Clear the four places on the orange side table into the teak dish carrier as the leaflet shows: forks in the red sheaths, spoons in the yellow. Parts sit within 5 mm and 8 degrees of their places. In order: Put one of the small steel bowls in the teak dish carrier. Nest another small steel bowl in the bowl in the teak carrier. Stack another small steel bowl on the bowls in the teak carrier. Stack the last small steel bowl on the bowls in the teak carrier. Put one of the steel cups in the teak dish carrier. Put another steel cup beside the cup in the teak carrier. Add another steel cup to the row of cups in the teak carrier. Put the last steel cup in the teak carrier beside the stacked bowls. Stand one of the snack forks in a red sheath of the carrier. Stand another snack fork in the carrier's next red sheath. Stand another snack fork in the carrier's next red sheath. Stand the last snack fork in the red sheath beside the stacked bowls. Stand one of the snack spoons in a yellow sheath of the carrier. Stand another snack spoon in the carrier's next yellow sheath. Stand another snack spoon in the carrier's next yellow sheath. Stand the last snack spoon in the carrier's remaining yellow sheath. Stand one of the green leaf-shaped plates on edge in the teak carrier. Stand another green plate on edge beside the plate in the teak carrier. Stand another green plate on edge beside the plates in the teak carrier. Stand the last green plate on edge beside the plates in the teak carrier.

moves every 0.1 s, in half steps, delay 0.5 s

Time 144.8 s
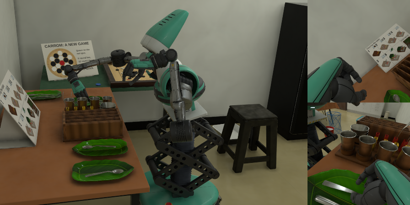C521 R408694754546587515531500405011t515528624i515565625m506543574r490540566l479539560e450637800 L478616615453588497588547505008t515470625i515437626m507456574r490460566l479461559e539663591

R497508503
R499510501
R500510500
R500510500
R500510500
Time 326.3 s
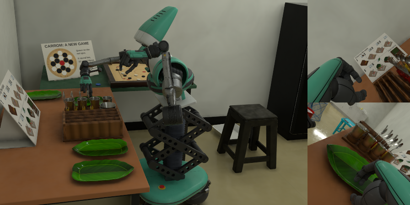C521 R405699779507597475526474407026t515527624i524567625m506567625r490540566l479539560e457651864 L471616657453588496588547508008t515470625i515437626m507456574r490460566l479461559e532663634

Rt500505500i500495500m500495500
Rt500504500i500495500m500495500
Rt500504500i500495500m500495500
Rt500504500i500495500m500495500
Rt500504500i500494500m500495500
Rt499504500i500494500m500495500
Ri500499500m500495500
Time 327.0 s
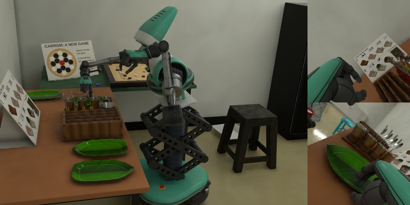C521 R405699779507596475526474407017t515531624i524563625m506563625r490540566l479539560e457651864 L471616657453588496588547508008t515470625i515437626m507456574r490460566l479461559e532663634

Rt500504499i499497499m500499499
Rt501511496i498495497m500497497r500500498l500500498
Rt502516494i498492497m499494496r500500497l501500497
R500488500
R500466500t502515494i499492497m499492497r500500497l501501497
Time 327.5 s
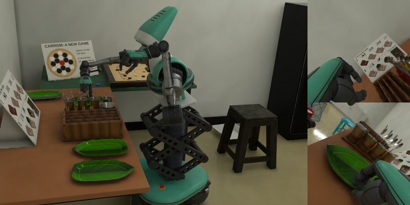C521 R405699779507596475526474407005t515536625i524556626m506555626r490540566l479539560e457651864 L471616657453588496588547508008t515470625i515437626m507456574r490460566l479461559e532663634

R501444501r500500497
R503428500m500493497l500500498
R501420499t501513495i498492497r500500497l500500498
R500418500
R500412497t501511496r500501497l500501498
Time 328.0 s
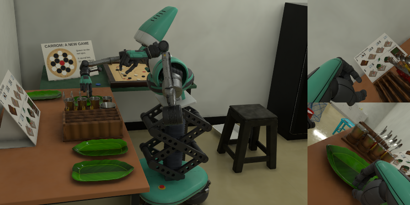C521 R405697779507596475526474407003t515538624i523555626m506555625r490540563l479539557e457650864 L471616657453588496588547508008t515470625i515437626m507456574r490460566l479461559e532663634

R499404490e482478489
R498394477e472478479
R496386463t501510497m499493496r500501499l500501498e460478466
R495384453500498500500e452476454
R495386450e450470449
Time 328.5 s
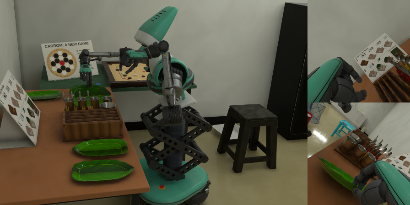C521 R405677779507597475526474407000t515541623i523553625m506554625r490540559l479540554e457646865 L471616657453588496588547508008t515470625i515437626m507456574r490460566l479461559e532663634

R495384450t501509497m500492495r499501499e453464443
R496384452e455454440
R497384453
R496390455499500499500
R497404462
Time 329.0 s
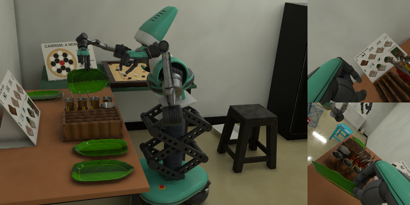C521 R403647770507597475526474407000t515541623i523554625m506554625r490542557l478541551e448640857 L471616657453588496588547508008t515470625i515437626m507456574r490460566l479461559e532663634

R498432472
R499460484
R500482494
hold
hold
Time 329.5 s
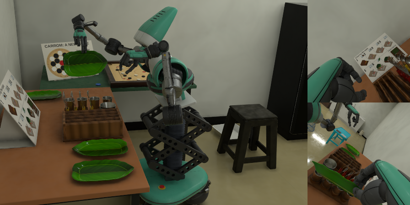C521 R402616757508597475526474407000t515541623i523554625m507554625r490542556l478542551e436628840 L471616657453588496588547508008t515470625i515437626m507456574r490460566l479461559e532662634

hold
B500502500
B499507500
B498514500
B497522499
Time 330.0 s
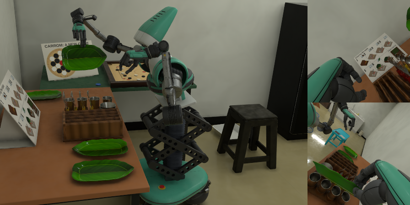C521 R402609754508597475526474407000t515541623i523554625m507554625r490542556l478542551e434622833 L471616657453588496588547508008t515470625i515437626m507456574r490460566l479461559e532663634

B496530499
B495537499
B494542500
B494547499
B493552499
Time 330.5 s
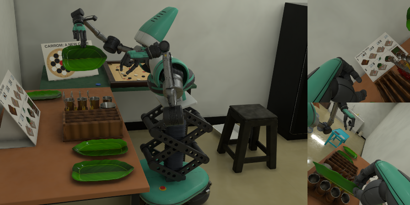C521 R403609751508597475526474407000t515541623i523554625m507554625r490542556l478542551e435622830 L472615654453588495588547508008t515470625i515437626m507456574r490460566l479461559e533663631

B493555499
B493557499
B492559499
B492559499
B492558499
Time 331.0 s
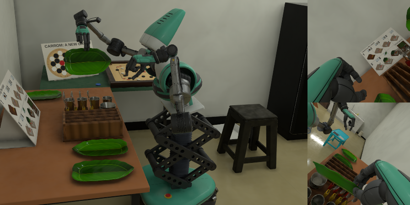C521 R412609730507597475525474407000t515541623i523554625m507554625r490542556l478542551e444622811 L481616633453588496588547508008t515470625i515437626m507456574r490460566l479461559e541662612

Rt502508497m498491495r500501499 B493556499
B493553499
B493548499
B494543499
B495538499
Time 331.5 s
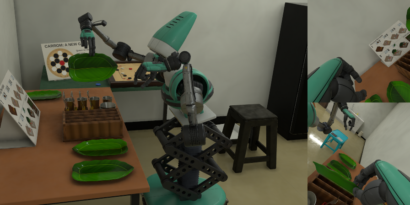C521 R424609701507597475525474407000t515541623i523554625m507554625r490542556l478542551e456622783 L493616604453588496588547508008t515470625i515437626m507456574r490460566l479461559e552663583

B496532499
B497524500
B498517500
B499509500
hold
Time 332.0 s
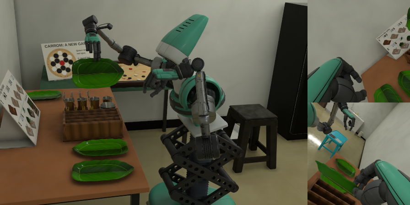C521 R435609676507597475525474407000t516541623i523554625m505553625r490543556l478542551e467622757 L503616579453588496588547507008t515470625i515437626m507456574r490460566l479461559e562663557

hold
hold
Rt500509497m500493496
hold
hold
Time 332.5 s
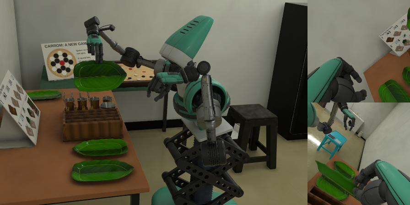C521 R438609667507597476525475407000t516541623i523554625m505553625r490543556l478542551e472622746 L507616570453588497588547507008t515470625i515437626m507456574r490460566l479461559e567663546

hold
R501488499501510499500
R500478494506522497500
R502476490512536495500
R502482487516546491500
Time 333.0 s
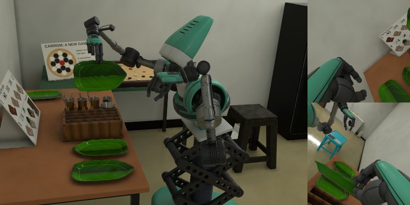C521 R438609668507597475525474407000t515541623i523554625m505553625r490543556l478542551e472622746 L506616570453588496588547507008t515470625i515437626m507456574r490460566l479461559e567663546

R501488486517552489500
R499492484519554488500
R499494484519554488500e511466498
R502496485519554488500e509458489
R502498485520554487500
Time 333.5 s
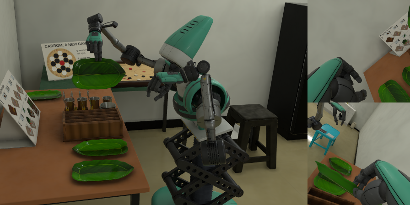C521 R438606666506598480505480402000t515541623i523554625m505553625r490543556l478542551e472619747 L506616570453588496588547507008t515470625i515437626m507456574r490460566l479461559e567663546

R502500485522554485500
R501502486523554487500
R499502484523554487500
R499502484522552485500
R501504486522552485500
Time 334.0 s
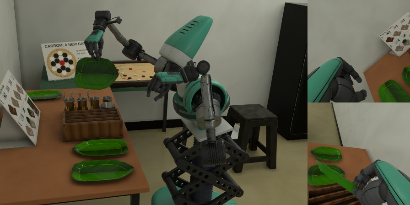C521 R438605663511599494454500411000t515541623i523554625m505553625r490543556l478542551e475610746 L506616570453588496588547507008t515470625i515437626m507456574r490460566l479461559e567663546

R501506486522554485500t500508498i498492497e509470451
R499506484519554485500e515462448
R499508484519554485500e523456448
R501510486517554486500e520462446
R501510486516554488500e519472447
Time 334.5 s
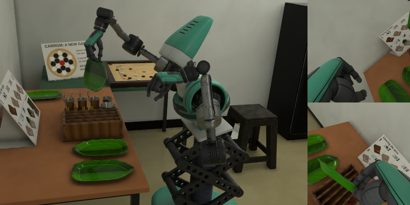C521 R438606660524597506419524447000t515540623i523554625m505553624r490543556l478542551e476601736 L506616570453588496588547507008t515470625i515437626m507456574r490460566l479461559e567662546

R499514484515556489500e515482443
R498514483513556491500e511492444
R498518483510556490500e512494448
R499522484507558493500e513492458
R499524484504558496500e513494466
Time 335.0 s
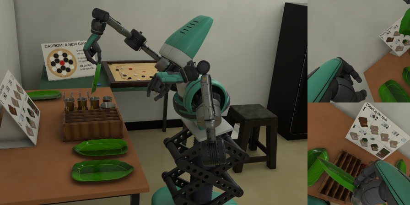C521 R438608656540591505409541499000t515540624i523553625m505553624r490543556l478542551e480591722 L506616570453588496588547507008t515470625i515437626m507456574r490460566l479461559e567662546

R498526483500558497500e505500479
R496530481497558500500e495506491
R497538479494558503500e491506505
R497544479493558504500t501510497e491506517
R496552481488556505500e488508531
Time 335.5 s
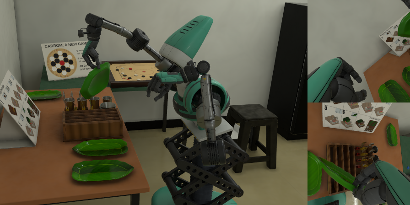C521 R438613651546588489426545549000t515540624i523552625m505553624r490543556l478542551e484588708 L506616570453588496588547507008t515470625i515437626m507456574r490460566l479461559e567663546

R496556484486552508500e484510542
R498552489487540507500e486510538
R500538494490526504500e493504528
R501522499496512501500
hold
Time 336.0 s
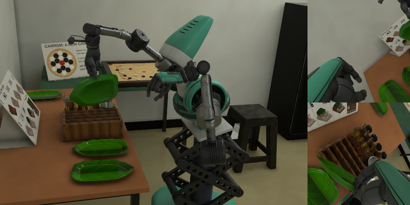C521 R436624644531587462461548578000t515540624i523552625m505553624r490543556l478542551e483589708 L506616570453588496588547507008t515470625i515437626m507456574r490460566l479461559e567663546

R500498500
R501498501500500500500
hold
R499500501
R493508501500502497500
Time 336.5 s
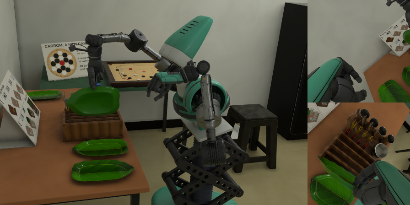C521 R435635642515584448480554582000t515540624i523553625m505553624r490543556l478542551e480591716 L506616570453588496588547507008t515470625i515437626m507456574r490460566l479461559e567663546

R486516502500506497500
R486524502
R490532501501504499500
R494534505506502500500
R497534508511500503500
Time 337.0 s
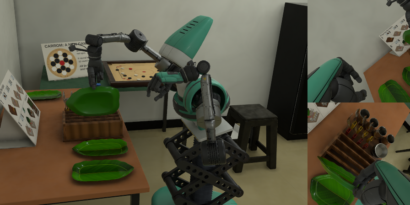C521 R435636642515584448481554582000t515540624i523553625m505553624r490543556l478542551e480592715 L506616570453588496588547507008t515470625i515437626m507456574r490460566l479461559e567662546

R498534513517500503500
R499534514521500505500
R498536510521500505500e502502479
R500536503518500505500e502502476
R500534500515500505500e501506477
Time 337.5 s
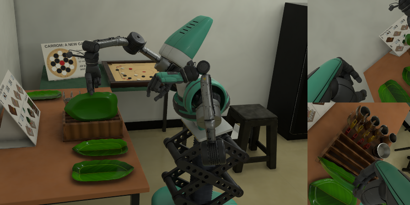C521 R432643643514586450483551584000t515540624i523553625m505553624r490543556l478542551e478594715 L506616570453588496588547507008t515470625i515437626m507456574r490460566l479461559e567663546

R503530500511500503500e499506482
R500518500
hold
R501498501t500510496i499494497
hold
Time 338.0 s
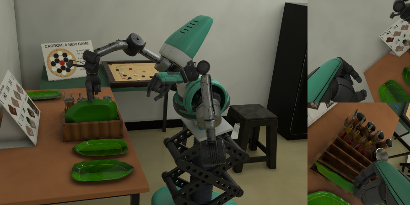C521 R431654645510593466481536592000t514540624i523553625m505553625r490543556l478542551e478596710 L506616570453588496588547507008t515470625i515437626m507456574r490460566l479461559e567662546

R501498501
R506506503
R511514503
R510518502
R504518502
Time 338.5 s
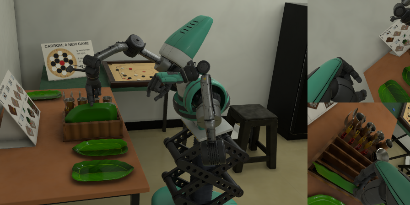C521 R431657646509595469481532593000t514540624i523553625m505554625r490543556l478542551e478597708 L506616570453588496588547507008t515470625i515437626m507456574r490460566l479461559e567663546

R501512501
hold
hold
R500498500
hold
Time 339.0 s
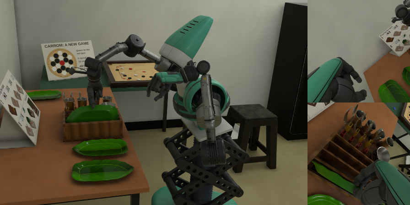C521 R433661646509595469481532593000t514540623i523553625m505554625r490543556l478542551e477597709 L506616570453588496588547507008t515470625i515437626m507456574r490460566l479461559e567663546

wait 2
R501500501t500506498i500496499m500495497
Rt500501500i500499500m500499500
Rt500499500i500501500m500501500
R500500500t500498500i499502500m500502500
Rt500498500i500502500
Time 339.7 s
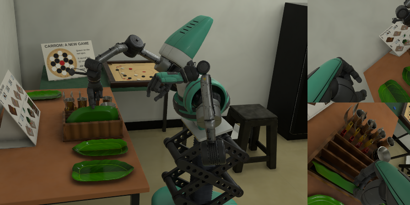C521 R433661646509595469481532593000t514540623i523553625m505554625r490543556l478542551e477597710 L506616570453588496588547507008t515470625i515437626m507456574r490460566l479461559e567663546

Rt500498500i500503500m500503500
Rt500493500i500506500m500506500r500498502l500499502
Rt501492500i500507500m500506500r500499504l500499503
Rm501505500r500497505l501497504
Rt501498500i501503500r500499506l501499505
R500492500r500500504
R500476500r500500504l501500503
R500460500l500500502
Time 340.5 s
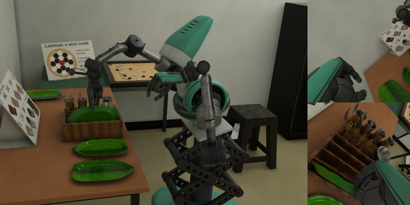C521 R433661646509595469481532593008t514535624i523557625m505558625r490543556l478541551e477597710 L506616570453588496588547507008t515470625i515437626m507456574r490460566l479461559e567663546

R501454499r500500502l500500502
R503462500
R501480501r500500501
hold
hold
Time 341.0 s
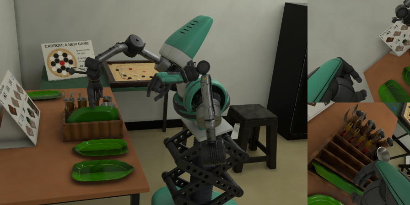C521 R433659646509595469481532593018t515530624i524563625m506563625r490541564l479539557e477597709 L506616570453588496588547507008t515470625i515437626m507456574r490460566l479461559e567663546

R500488497497492503500t500497500i500503500m500503500
R499476493493480507500t500496500i500504500m500504500
R502476485488468514500e510480526
R505484476485458522500e513476534
R505490470485454528500e510480537
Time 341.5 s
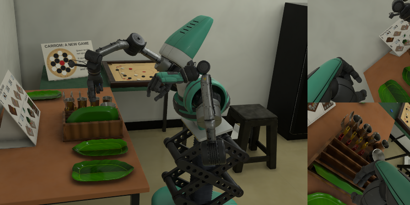C521 R433652646509595469481532593018t515530624i524563625m506563625r490540566l478539559e479595709 L506616570453588496588547507008t515470625i515437626m507456574r490460566l479461559e567663546

R507498466485454531500e507486534
R510508461487454534500
R511514459492454535500
R511514457494454538500
R513518455496456539500
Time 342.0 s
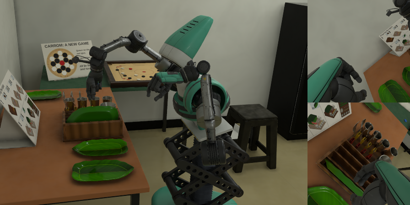C521 R433648642508593464457536583026t515526624i524567625m506567625r490540566l478539559e480591714 L506616570453588496588547507008t515470625i515437626m507456574r490460566l479461559e567663546

R514520454499458540500e509490495
R514522454501458540500e506492486
R514526454506458541500e492510486
R513526452507460540500e488516481
R513528452509458539500e481526482
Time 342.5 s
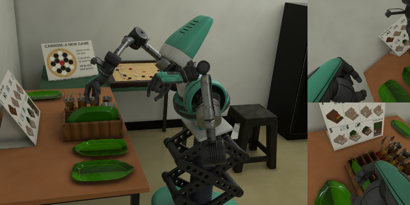C521 R436650631498590457417522551026t515526624i524567625m506567625r490540566l478539559e482589721 L506616570453588496588547507008t515470625i515437626m507456574r490460566l479461559e567663546

R513526452510456537500e479530484
R513526452512454533500e475538488
R512528454513454532500e475540491
R512526454514452530500e488522484
R512528454515450527500e497510479
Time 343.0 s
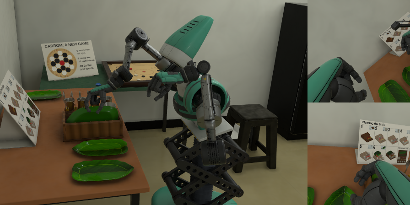C521 R439656618483588456402488513026t515526624i524567625m506567625r490540566l478539559e482589717 L506616570453588496588547507008t515470625i515437626m507456574r490460566l479461559e567663546

R510526455515450525500e498508480
R511526457518448522500
R510526458518448519500
R507528458516446515500
R506528459517446512500
